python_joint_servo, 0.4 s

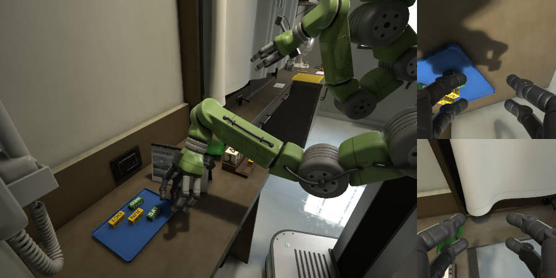R joints -8 -53 79 130 96 139 -128, 380 -279 358, 68 -39 -62, -50 -86 0, 50, tips 19 -33 146, 18 33 146, -18 33 146, -18 -33 147. L joints -18 10 27 73 98 126 97, 583 194 75, 27 54 -80, -73 66 20, 50, tips 18 33 147, 18 -33 147, -18 -32 146, -18 33 146. Torso joints 650. Camera 413 555 505, 17 -84 -51, -98 -20 0
right.servo_j([-0.136, -0.926, 1.384, 2.265, 1.684, 2.420, -2.228])
right.gripper.move(0.050)
right.move_thumb(0.019, -0.033, 0.146)
right.move_index(0.018, 0.033, 0.146)
right.move_middle(-0.018, 0.033, 0.146)
right.move_ring(-0.018, -0.033, 0.147)
left.servo_j([-0.308, 0.170, 0.467, 1.279, 1.718, 2.191, 1.701])
left.gripper.move(0.050)
left.move_thumb(0.018, 0.033, 0.147)
left.move_index(0.018, -0.033, 0.147)
left.move_middle(-0.018, -0.032, 0.146)
left.move_ring(-0.018, 0.033, 0.146)
torso.move(0.650)

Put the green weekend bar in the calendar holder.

right.servo_j([-0.137, -0.929, 1.384, 2.269, 1.683, 2.421, -2.228])
right.move_thumb(0.019, -0.034, 0.147)
right.move_index(0.018, 0.033, 0.147)
left.servo_j([-0.232, 0.554, 0.246, 0.979, 1.840, 2.147, 2.202])
left.move_middle(-0.018, -0.032, 0.147)
